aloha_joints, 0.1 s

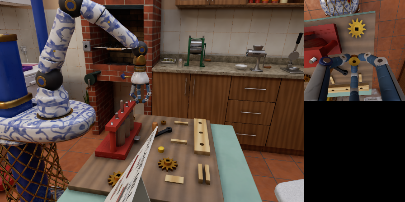R joints 1 20 27 112 -11 51 -23, 443 149 141, 0 0 -100, 58 81 0, 22, tips 0 -20 146, 17 9 146, -16 9 147. Torso joints 525. Base. Camera 688 -783 496, -18 92 -35, 98 20 1
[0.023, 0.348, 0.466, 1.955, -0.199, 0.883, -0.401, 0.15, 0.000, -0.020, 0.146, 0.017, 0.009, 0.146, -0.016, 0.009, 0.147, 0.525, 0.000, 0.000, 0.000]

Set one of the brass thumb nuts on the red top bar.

[0.104, 0.319, 0.536, 1.963, -0.199, 0.914, -0.735, 0.05, 0.000, -0.011, 0.142, 0.004, 0.003, 0.139, -0.001, 0.000, 0.139, 0.525, 0.000, 0.000, 0.000]
